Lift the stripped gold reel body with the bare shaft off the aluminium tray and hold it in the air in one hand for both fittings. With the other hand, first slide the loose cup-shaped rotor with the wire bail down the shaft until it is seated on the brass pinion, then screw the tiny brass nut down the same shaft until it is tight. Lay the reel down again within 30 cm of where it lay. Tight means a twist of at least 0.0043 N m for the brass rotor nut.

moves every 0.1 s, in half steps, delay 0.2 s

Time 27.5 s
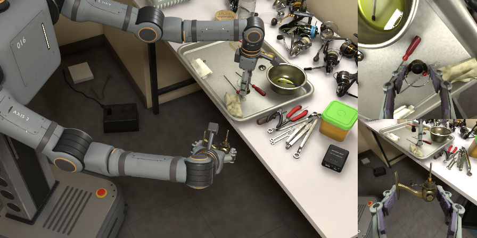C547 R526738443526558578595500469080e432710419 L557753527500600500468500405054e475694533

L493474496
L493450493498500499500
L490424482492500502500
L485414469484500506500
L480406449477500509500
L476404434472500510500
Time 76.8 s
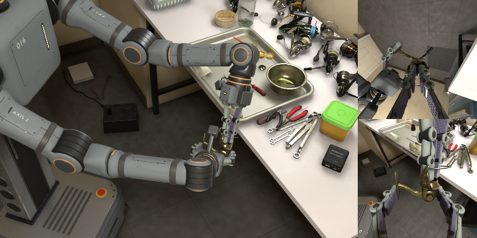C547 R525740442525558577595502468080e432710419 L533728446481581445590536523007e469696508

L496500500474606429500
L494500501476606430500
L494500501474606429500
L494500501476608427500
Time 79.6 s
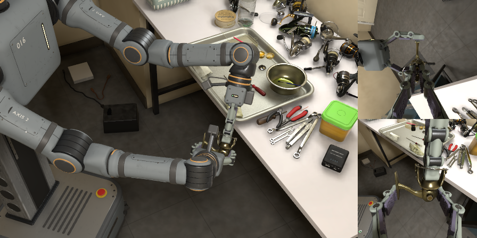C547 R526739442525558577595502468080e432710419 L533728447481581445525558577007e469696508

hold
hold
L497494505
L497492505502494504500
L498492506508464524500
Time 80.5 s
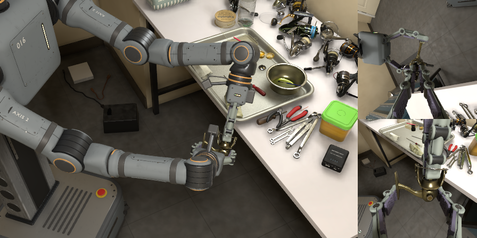C547 R526739442525558578595501468080e432710419 L533727447481582445498555583007e469696508

L497498501526394571500
L497498501526394571500
L496498502526392571500
L496496502526394571500
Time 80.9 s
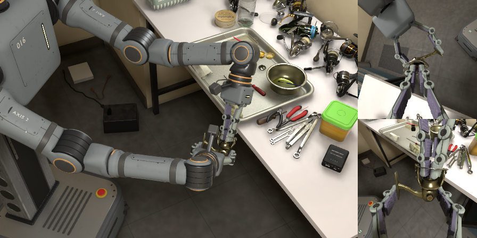C547 R526739442525558577595501468080e432710419 L534727447481582446429527565007e469696508

L494496501524394570500
L494496501524394570500
L496498502526392571500
L497498501526394571500
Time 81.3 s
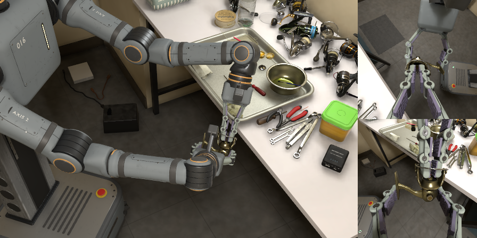C547 R526739442525558577595501468080e432710419 L534727447481582446402483509007e469695508

L497498501526394571500
L497498501524394570500
L496498502524392570500
L496498502526392571500
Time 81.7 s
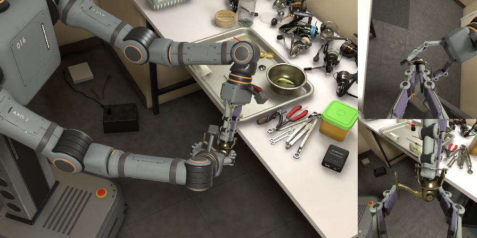C547 R526739442525558577595502468080e432710419 L534727447481582446432449447007e469695508

L496498502526394571500
L497498501526394571500
L497498501524394570500
L497496501524392570500
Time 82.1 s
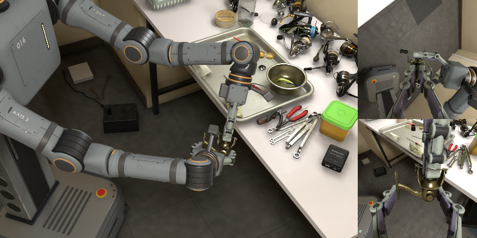C547 R526739442525558577595502468080e432710419 L533727447481582446503445416007e469695508

L494496501524392570500
L494496501526394571500
L494498501526394571500
L497498501526394571500
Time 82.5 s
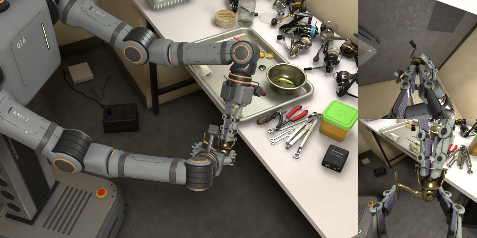C547 R526739442525558577595501468080e432710419 L534727447481582445572473436007e469696508

L497498501524392570500
L497498501524392570500
L496498502524392570500
L496498502526394571500
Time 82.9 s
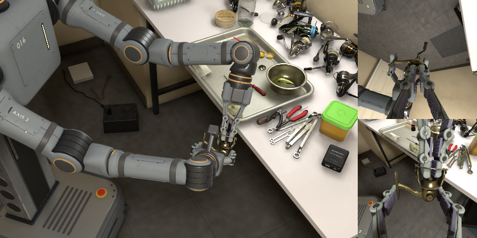C547 R526739442525558577595501468080e432710419 L534727447481582445597523501007e469696508

L496498502523400567500
L497498501517430547500
L497498501508462524500
hold
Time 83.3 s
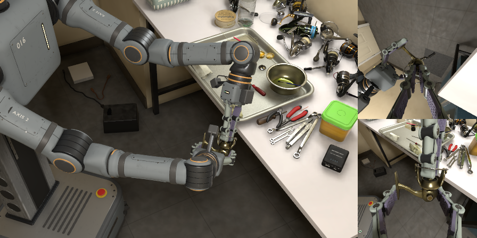C547 R526739442525558577595501468080e432710419 L534727447481582445565552556007e469696508

hold
hold
hold
hold
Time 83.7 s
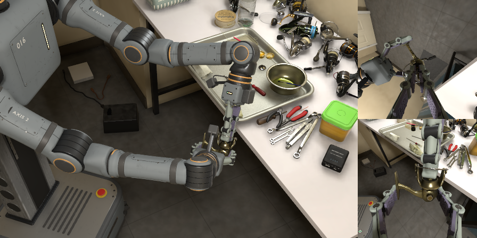C547 R526739442525558577595502468080e432710419 L534727447481582445560554560007e469696508

L494502498
L493506496499506494500
L493506496492536476500
L495504497484570451500
L497502498477596435500
L496500500476606430500
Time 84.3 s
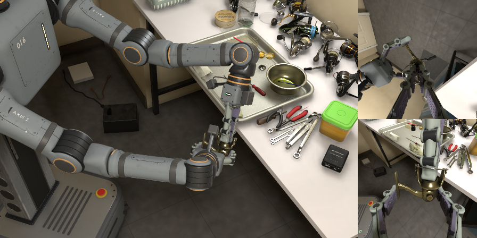C547 R526740442525558577595502468080e432710419 L533728447482582445565552555007e469696508

L496498500476608430500
L494498501474608429500
L496500500474606429500
L494500501474606429500
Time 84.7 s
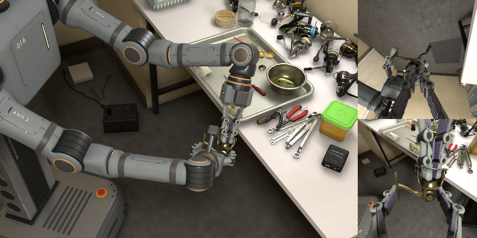C547 R526740442525558577595502468080e432710419 L533728446481582445598522499007e469696507

L496500500476606427500
L494500501476608427500
L496500500476608427500
L494500501477608428500
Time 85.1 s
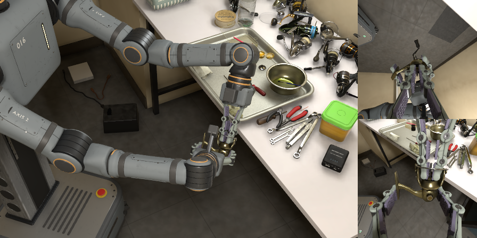C547 R526740442525558577595502468080e432710419 L533728446482581445577477441007e469696508

L496500500476606430500
L494500501476606430500
L494500501474608429500
L494500501476608427500
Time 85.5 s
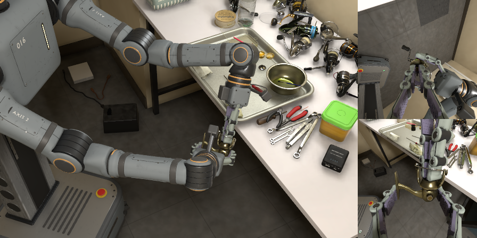C547 R526740442525558577595502468080e432710419 L533728446482582445511446416007e469696507

L494500501476608427500
L496500500477606428500
L496500500477606428500
L497500501477606428500
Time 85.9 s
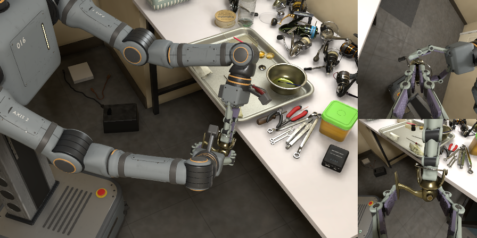C547 R526740442525558577595502468080e432710419 L533728447482581445438447442007e469696508

L496500502474608429500
L496500502474608429500
L494498501476608427500
L496498500476606427500
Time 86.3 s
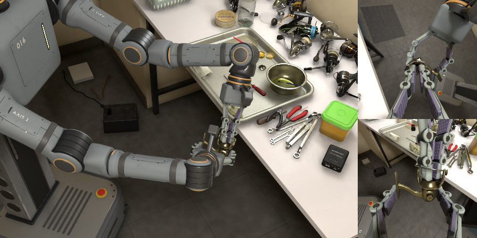C547 R526739442525558577595502468080e432710419 L533728446482582445402479501007e469696507

L496500500476606427500
L496500500476606430500
L496500500476606430500
L496498500476606430500
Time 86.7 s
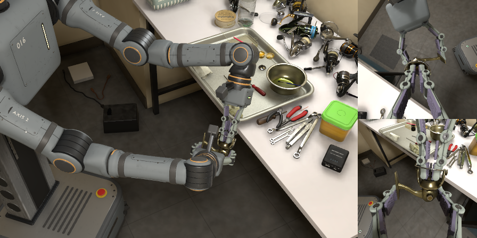C547 R526739442525558577595501468080e432710419 L533728447482582445424524561007e469696508

L496498500476608427500
L494498501477602433500
L494500501484572451500
hold
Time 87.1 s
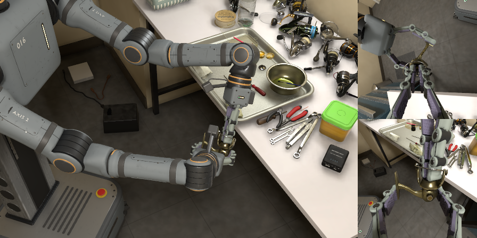C547 R526739442525558577595501468080e432710419 L533728446481582445490554584007e469696507

hold
hold
hold
L497492505500500500500
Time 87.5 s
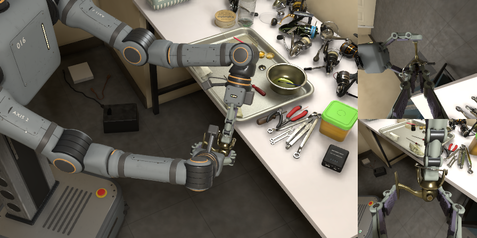C547 R526740442525558577595502468080e432710419 L533728446482582445528558577007e469696507

L500488507501494506500
L500486507507462526500
L500490504515426550500
L496494502523400567500
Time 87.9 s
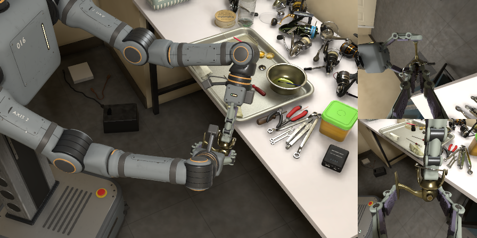C547 R526739442525558578595501468080e432710419 L533727447481582445526558577007e469696508

L496498502526392574500
L496498502526390574500
L497498501526388574500
L497496501526388574500
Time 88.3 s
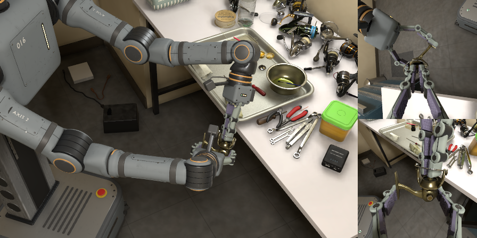C547 R526739442525558577595501468080e432710419 L534727447481581445458544580007e469695508

L496496500526388574500
L494496501526390574500
L494498501526390574500
L496498502526390574500
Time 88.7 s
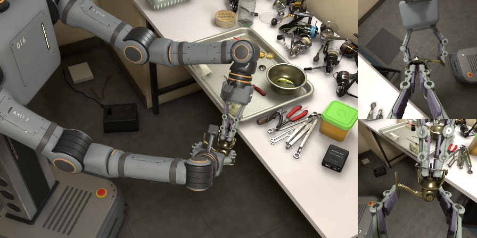C547 R526739442525558577595501468080e432710419 L534727447482581445406502535007e469696508

L497498501526388574500
L497498501526388574500
L497498501525388576500
L496498502525390576500
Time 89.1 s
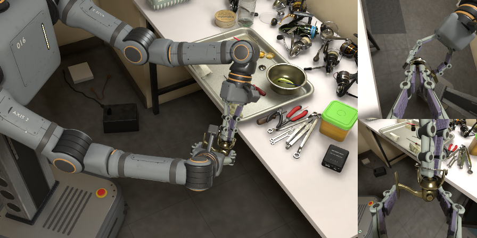C547 R526739442525558577595501468080e432710419 L534727447482582445414459468007e469696508

L496498502525390576500
L496498502526390574500
L496496502526388574500
L497496501526388574500
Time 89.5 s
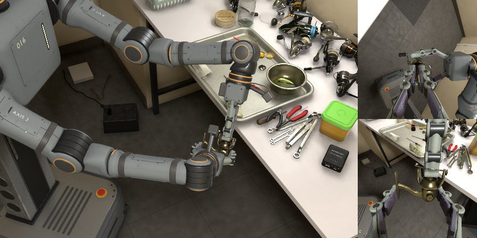C547 R526739442525558577595501468080e432710419 L534727447481581445477442422007e469695508

L496498500526388574500
L496498500526390574500
L496498502527396569500
L498498503525424542500
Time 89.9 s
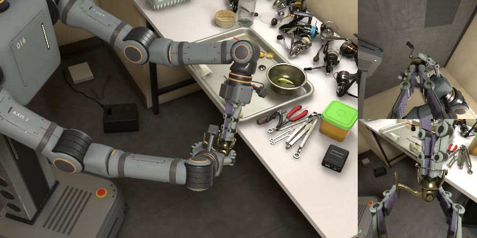C547 R526739442525558577595501468080e432710419 L534727447481582445555463425007e469695508

L498498503527458513500
L498498503529484492500
L496498502529494485500
L496498502519498489500
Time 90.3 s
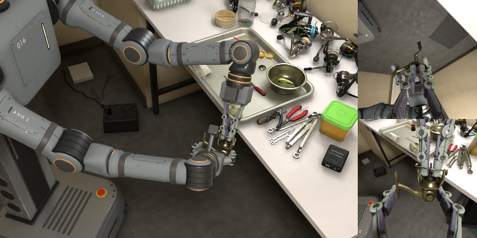C547 R526739442525558577595501468080e432710419 L534727448484586451587489452007e469695507

hold
L498498503504500498500
hold
hold
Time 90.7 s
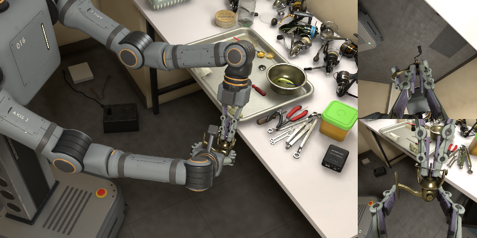C547 R526739442525558578595501468080e432710419 L534727448490591461587489453007e467696503

L496498500
L496502495
L494508491499502497500
L494508491495514490500
L494506494493526481500
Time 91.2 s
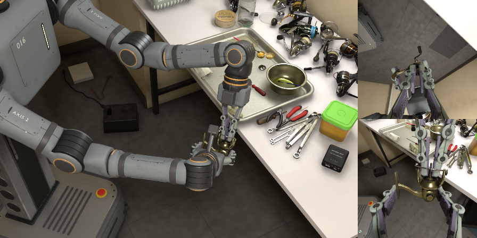C547 R526739442525558577595501468080e432710419 L534727448491592461587489453007e467696503

L497502498492536476500
L497500498491538473500
L497498501491540473500
L497498501490540475500
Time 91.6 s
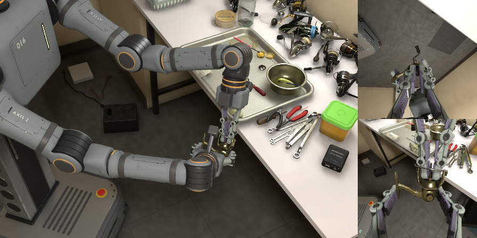C547 R526740442525558577595502468080e432710419 L534728447494591459579480443007e465699503

L498500499490540475500
L498500499490540475500
L497500498490540472500
L496498500490540472500
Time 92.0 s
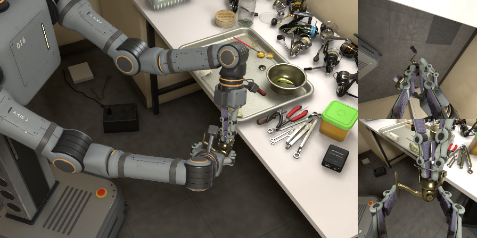C547 R526740442525558577595502468080e432710419 L534728447498589455560465428007e464702503

L496498500491540473500
L497498501491540473500
L498500499491540473500
L498500499490538475500
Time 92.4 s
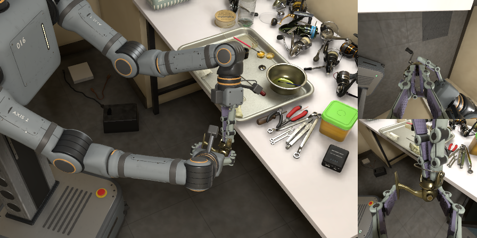C547 R525739442525558577595502468080e432710419 L534728446501587450534453419007e462706505

L498500499495526482500
L497500501497514491500
L496500500499504497500
hold
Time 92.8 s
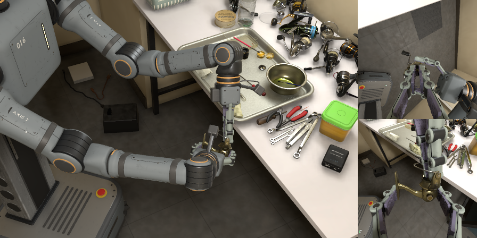C547 R526740442525558577595502468080e432710419 L534728446502584445508445417007e461708506

hold
L497498501
L497498501498502499500
L497498501497512491500
L497498501495524482500
